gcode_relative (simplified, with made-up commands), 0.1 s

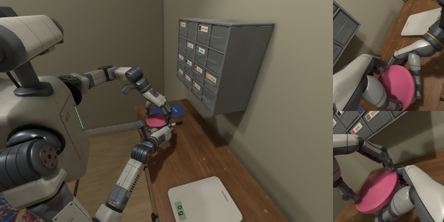R 399 123 119, 2 94 -34, 100 0 7, 88, tips 13 -7 124, 20 97 125, 3 94 126, -13 90 122, -27 91 109. L 396 128 168, 3 1 -100, -79 62 -2, 80, tips 16 1 124, 21 -94 125, 4 -94 124, -13 -95 122, -27 -92 108. Camera 272 -451 592, 23 80 -55, 96 -28 0

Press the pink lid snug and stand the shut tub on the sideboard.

T1 G91 G1 X-0.2 Y0.6 Z1.2 A0.7 B0.2 C0.0 S72.4
T2 G91 G1 X-0.2 Y-0.1 Z-3.3 A0.0 B0.0 C0.0 S80.7
